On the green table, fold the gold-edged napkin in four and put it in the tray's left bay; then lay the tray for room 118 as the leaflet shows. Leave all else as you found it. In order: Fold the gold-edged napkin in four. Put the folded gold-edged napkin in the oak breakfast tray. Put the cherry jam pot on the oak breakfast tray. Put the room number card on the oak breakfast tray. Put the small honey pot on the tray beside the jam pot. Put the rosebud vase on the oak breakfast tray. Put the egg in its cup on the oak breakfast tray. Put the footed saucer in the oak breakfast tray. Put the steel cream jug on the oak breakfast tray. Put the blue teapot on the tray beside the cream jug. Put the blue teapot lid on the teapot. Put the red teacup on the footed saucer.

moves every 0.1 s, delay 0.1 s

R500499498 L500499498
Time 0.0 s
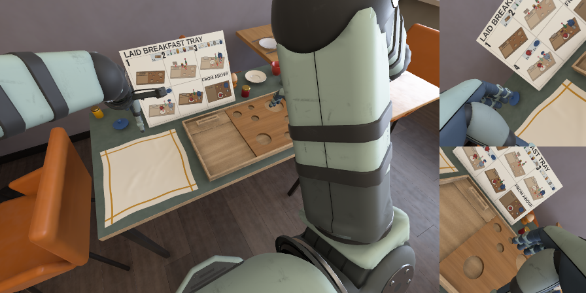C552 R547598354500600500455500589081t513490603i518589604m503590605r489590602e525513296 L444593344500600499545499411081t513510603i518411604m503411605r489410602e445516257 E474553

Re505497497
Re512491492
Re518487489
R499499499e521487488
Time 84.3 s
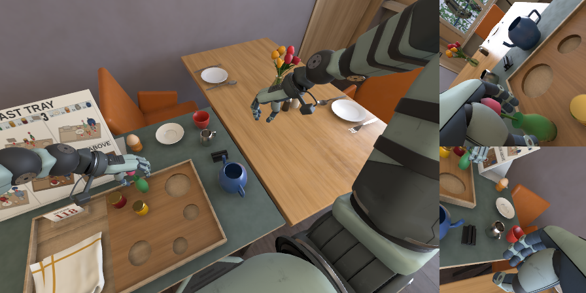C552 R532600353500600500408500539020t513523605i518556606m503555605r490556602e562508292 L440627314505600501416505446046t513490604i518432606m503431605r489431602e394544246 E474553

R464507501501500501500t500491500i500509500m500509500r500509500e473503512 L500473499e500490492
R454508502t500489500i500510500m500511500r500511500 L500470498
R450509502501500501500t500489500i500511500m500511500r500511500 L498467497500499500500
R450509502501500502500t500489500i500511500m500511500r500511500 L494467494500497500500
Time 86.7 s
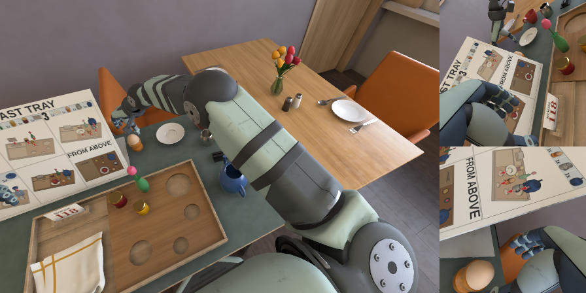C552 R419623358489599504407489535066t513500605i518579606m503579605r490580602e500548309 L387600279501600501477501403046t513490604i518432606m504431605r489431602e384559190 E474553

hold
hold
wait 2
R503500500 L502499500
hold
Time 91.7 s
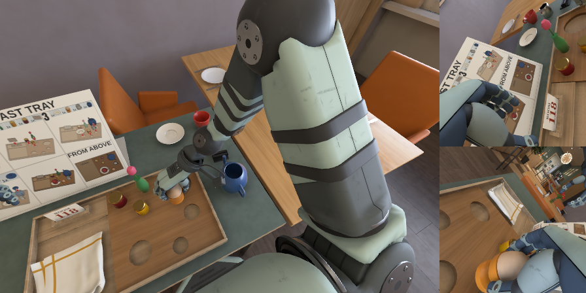C552 R470626299489599495411488456039t513511605i517561605m503563605r489556602e518520301 L387601279501600501477501403046t513490604i518432606m504431605r489431602e384559190 E474553

R509508463499488500500
R508509466500490500500
R508510468500491500500e495505503
R508510470500491500500e499506507
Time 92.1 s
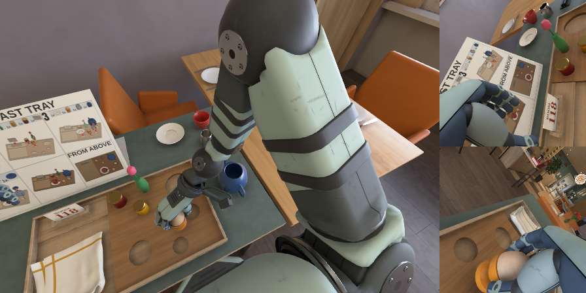C552 R473629283490599493420488441039t513511605i517561605m503563605r489556602e514520298 L387601279500600501477501403046t513490604i518432606m504431605r489431602e384558190 E474553

R507508476500493500500
R505506482500495500500
R503502489500497500500
R502500496
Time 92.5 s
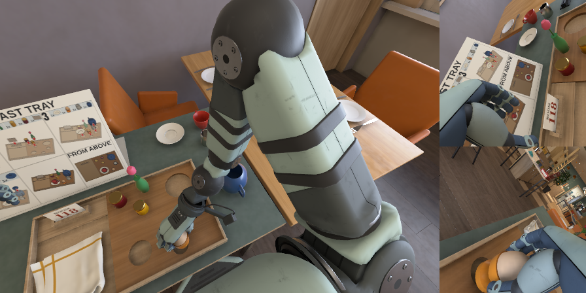C552 R475632274491599492426488434039t513511605i517561605m503563605r489556602e512522299 L387600279500600501477501403046t513490604i518432606m504431605r489431602e384558190 E474553

hold
hold
R499503497501500501500
R498506494503500502500e497506505
R499507495e500507509
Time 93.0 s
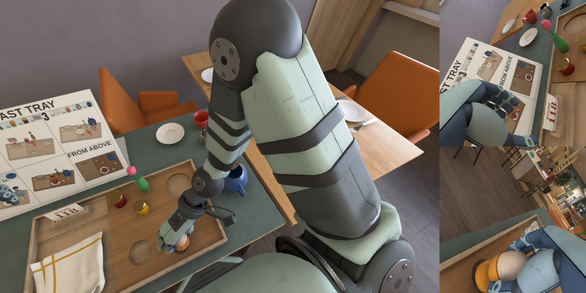C552 R476633273491599493426488434039t513511605i517561605m503563605r489556602e511523299 L387600279500600501477501403046t513490604i518432606m504431605r489431602e384558190 E474553

R500507498e501508510
R501508499
R501507500
R502504500
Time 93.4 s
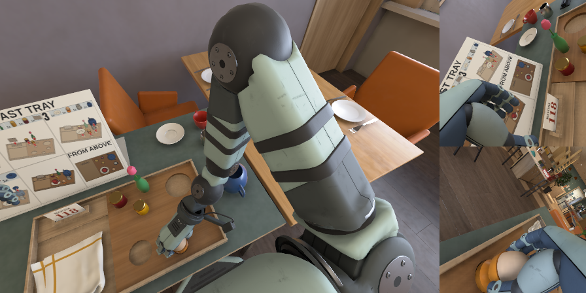C552 R475637271489599495426489433039t513511605i517561605m503563605r489556602e511527303 L387601279500600501477501403046t513490604i518432606m504431605r489431602e384558190 E474553

hold
hold
hold
R501501500t500511499i500493499m500497499r500499500
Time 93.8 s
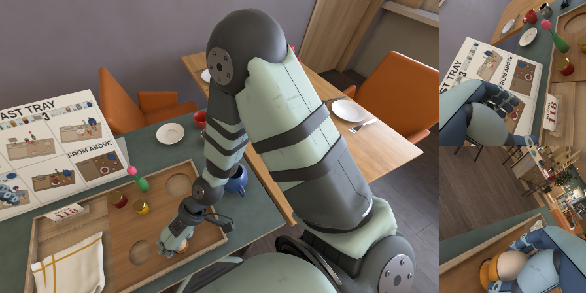C552 R475638271489599495426489433038t513511605i517561605m503563605r489556602e510528304 L387601279500600501477501403046t513490604i518432606m504431605r489431602e384558190 E474553

Rt500499500i500499500m500499500r500499500
Ri500501500m500501500r500501500
hold
Rt500500499i500501500m500501500r500502500
Rt500499500i500501500m500502500r500502500
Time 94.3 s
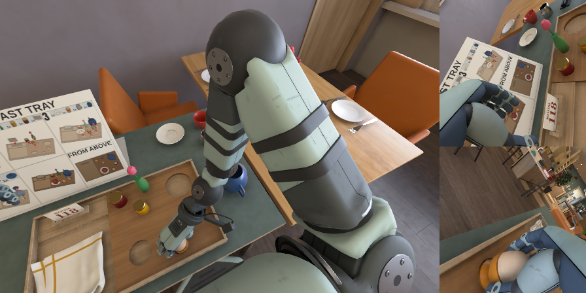C552 R475638271489599495426489433042t513509605i518563606m503564605r489557602e510528304 L387601279500600501477501403046t513490604i518432606m504431605r489431602e384558190 E474553

R501499499t500495500i500505500m500505500r500505500
Rt500494500i500511500m500508500r500511500
Rt500492500i500512500m500510500r501514501
Rt500495500m501508500r500514500
